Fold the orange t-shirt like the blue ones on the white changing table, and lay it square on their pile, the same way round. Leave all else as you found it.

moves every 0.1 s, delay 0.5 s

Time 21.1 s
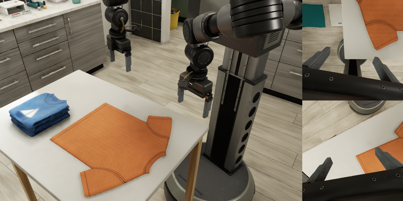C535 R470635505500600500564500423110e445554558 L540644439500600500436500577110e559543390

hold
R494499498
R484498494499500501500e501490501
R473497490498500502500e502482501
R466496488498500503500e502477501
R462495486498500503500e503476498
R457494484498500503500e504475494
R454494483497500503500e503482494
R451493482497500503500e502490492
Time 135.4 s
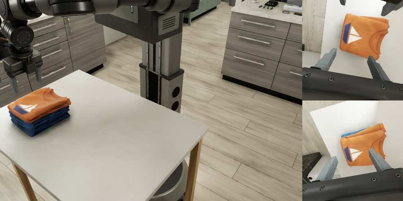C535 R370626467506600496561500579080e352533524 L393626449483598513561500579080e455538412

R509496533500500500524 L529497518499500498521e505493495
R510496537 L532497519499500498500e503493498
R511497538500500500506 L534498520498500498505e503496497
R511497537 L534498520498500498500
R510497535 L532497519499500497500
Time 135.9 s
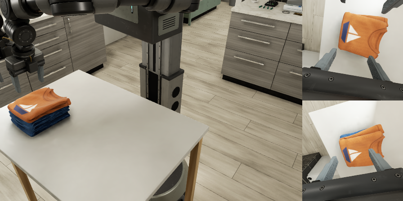C535 R371626469506600496561500579081e351533526 L395626451484598512561500579084e456538412

R509497531e496495523 L527497517
R508498526 L523498514499500498500
R505499515 L514499508
L506500503
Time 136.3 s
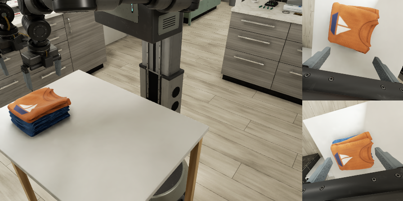C535 R375625483505600495561501579110e348532537 L407625458486598510561501579110e457536410

R500500501
hold
hold
hold
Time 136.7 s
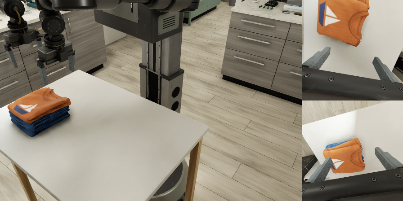C535 R378624495505600495561501579110e346530546 L418624464488599509561500579110e457535410

hold
hold
hold
hold
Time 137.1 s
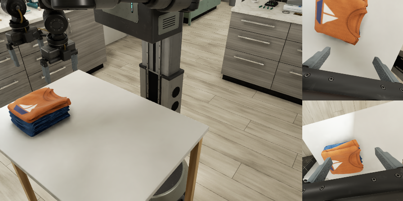C535 R379624496506600495561500579110e346530547 L419624465489599508561500579110e457534411

hold
hold
hold
hold
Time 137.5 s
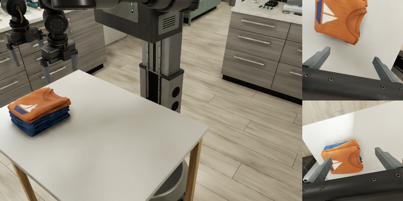C535 R379624497506600495561500579110e346530547 L419624465489599508561500579110e457534411

hold
hold
hold
hold
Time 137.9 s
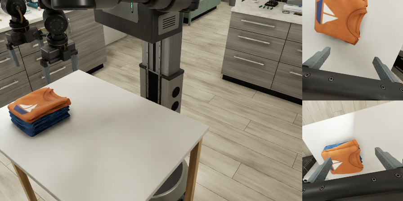C535 R379624496506600495561500579110e346530547 L419624465489599508561500579110e457534411

hold
hold
hold
hold
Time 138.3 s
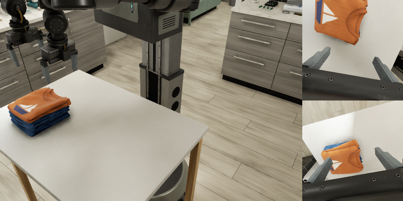C535 R379624496506600495561500579110e346530547 L419624465489599508561500579110e457534411

done
